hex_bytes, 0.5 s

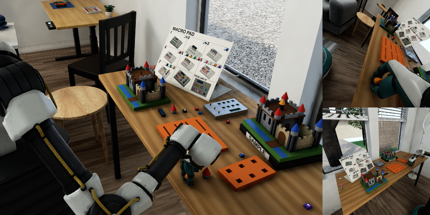R 89 712 764, 0 100 0, -17 1 99, 11, tips 15 31 124, 24 56 126, 6 58 125, -10 40 66, -22 39 59. Base. Camera 728, 0 50 87, 100 0 0

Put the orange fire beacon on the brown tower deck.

7F5804648800800800FFF8068168007F97E57F48017F17F98018007CA8098067CF800800800
